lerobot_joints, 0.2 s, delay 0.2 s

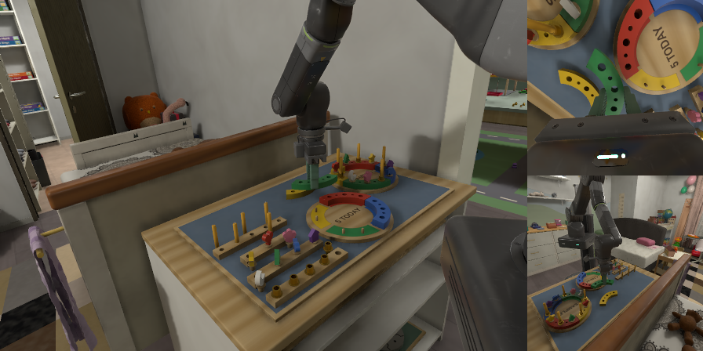R joints -46 67 70 0 43 -68, 513 380 74, 0 0 -100, -91 -41 0, 29. Torso joints 421. Base. Camera -276 232 439, 87 32 -39, 31 -95 -9
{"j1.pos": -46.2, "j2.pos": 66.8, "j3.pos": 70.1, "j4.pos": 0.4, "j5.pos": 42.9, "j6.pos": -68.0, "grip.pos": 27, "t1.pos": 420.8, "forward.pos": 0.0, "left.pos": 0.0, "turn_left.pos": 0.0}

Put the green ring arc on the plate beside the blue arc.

{"j1.pos": -48.2, "j2.pos": 60.5, "j3.pos": 88.7, "j4.pos": 0.5, "j5.pos": 30.8, "j6.pos": -54.7, "grip.pos": 0, "t1.pos": 420.8, "forward.pos": 0.0, "left.pos": 0.0, "turn_left.pos": 0.0}
